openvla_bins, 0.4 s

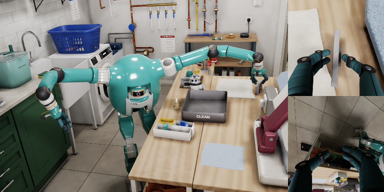R -408 172 1541, 40 79 45, -19 -41 89, 32, tips 0 -25 145, 12 24 147, -12 25 147. L 826 -101 2065, 32 65 69, 84 15 -53, 29, tips 0 23 145, 12 -22 146, -12 -22 147. Base. Camera 899, -8 -91 -41

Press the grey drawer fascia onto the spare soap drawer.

128 128 128 128 128 128 66 128 128 128 128 128 128 128 128 128 129 132 131 127 128 128 30 128 124 128 128 132 128 128 132 128 128 128 128
